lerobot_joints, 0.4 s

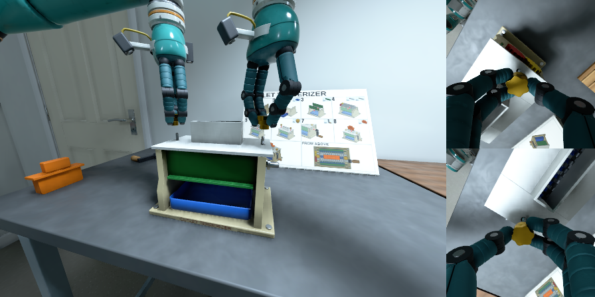R joints 119 19 -78 69 107 -92 24, 450 108 178, 0 0 -100, 62 78 -1, 14, tips 0 -16 144, 12 15 146, -12 15 145. L joints 82 80 -46 114 -78 103 107, 409 280 179, 1 0 -100, 62 78 1, 11, tips 0 14 145, 12 -17 146, -12 -12 146. Torso joints 468. Base. Head 29 14. Camera 189 46 188, 85 47 -24, 49 -87 0
{"right_j1.pos": 118.8, "right_j2.pos": 19.5, "right_j3.pos": -77.5, "right_j4.pos": 69.4, "right_j5.pos": 106.7, "right_j6.pos": -92.0, "right_j7.pos": 23.7, "right_grip.pos": 11, "right_thumb_x.pos": 0.0, "right_thumb_y.pos": -16.0, "right_thumb_z.pos": 144.3, "right_index_x.pos": 11.5, "right_index_y.pos": 14.7, "right_index_z.pos": 145.8, "right_middle_x.pos": -11.5, "right_middle_y.pos": 15.2, "right_middle_z.pos": 145.5, "left_j1.pos": 81.8, "left_j2.pos": 79.8, "left_j3.pos": -46.2, "left_j4.pos": 114.5, "left_j5.pos": -77.6, "left_j6.pos": 103.4, "left_j7.pos": 107.5, "left_grip.pos": 9, "left_thumb_x.pos": 0.0, "left_thumb_y.pos": 14.1, "left_thumb_z.pos": 144.5, "left_index_x.pos": 11.5, "left_index_y.pos": -16.7, "left_index_z.pos": 145.9, "left_middle_x.pos": -11.5, "left_middle_y.pos": -12.3, "left_middle_z.pos": 146.3, "t1.pos": 467.7, "forward.pos": 0.0, "left.pos": 0.0, "turn_left.pos": 0.0, "pan.pos": 29.2, "tilt.pos": 14.0}

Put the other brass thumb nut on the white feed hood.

{"right_j1.pos": 117.9, "right_j2.pos": 19.1, "right_j3.pos": -77.9, "right_j4.pos": 69.5, "right_j5.pos": 105.9, "right_j6.pos": -91.2, "right_j7.pos": 23.9, "right_grip.pos": 0, "right_thumb_x.pos": 0.0, "right_thumb_y.pos": 6.2, "right_thumb_z.pos": 134.1, "right_index_x.pos": 11.5, "right_index_y.pos": -3.2, "right_index_z.pos": 137.8, "right_middle_x.pos": -11.5, "right_middle_y.pos": -5.5, "right_middle_z.pos": 135.7, "left_j1.pos": 80.9, "left_j2.pos": 79.4, "left_j3.pos": -46.5, "left_j4.pos": 114.3, "left_j5.pos": -78.6, "left_j6.pos": 102.5, "left_j7.pos": 107.0, "left_grip.pos": 0, "left_thumb_x.pos": 0.0, "left_thumb_y.pos": -8.8, "left_thumb_z.pos": 132.8, "left_index_x.pos": 11.5, "left_index_y.pos": 6.8, "left_index_z.pos": 134.9, "left_middle_x.pos": -11.5, "left_middle_y.pos": 3.9, "left_middle_z.pos": 139.2, "t1.pos": 467.6, "forward.pos": 0.0, "left.pos": 0.2, "turn_left.pos": 0.0, "pan.pos": 29.2, "tilt.pos": 14.0}
